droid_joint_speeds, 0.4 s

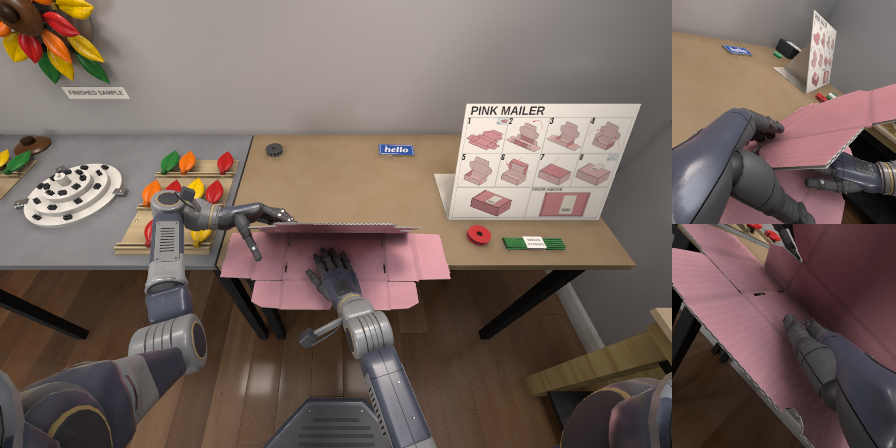R joints 42 -24 -59 99 -17 -33 -5, 411 13 760, 26 8 -96, 91 32 27, 30, tips 56 104 74, 27 143 97, 4 154 101, -18 144 98, -40 125 83. L joints 20 36 -1 52 71 -105 -22, 488 141 885, -55 -73 -41, -80 60 -1, 96, tips 15 12 123, 21 -104 125, 3 -105 125, -12 -107 121, -28 -104 102. Torso joints 578. Base. Head 0 52. Camera 104 1 1433, 61 0 -79, 0 -100 0

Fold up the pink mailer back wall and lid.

[0.00, 0.00, 0.00, 0.00, 0.00, 0.00, 0.00, 0.84, 0.000, 0.000, 0.000, 0.000, 0.000, 0.000, -0.002, -0.003, 0.003, 0.000, 0.000, 0.000, 0.000, 0.000, 0.000, 0.02, -0.01, -0.01, -0.02, 0.01, -0.02, -0.18, 0.00, 0.000, 0.000, 0.000, 0.000, 0.000, 0.000, 0.000, 0.000, 0.000, -0.002, 0.000, 0.000, 0.000, 0.000, 0.000, 0.000, 0.000, 0.000, 0.000, 0.00, 0.00]
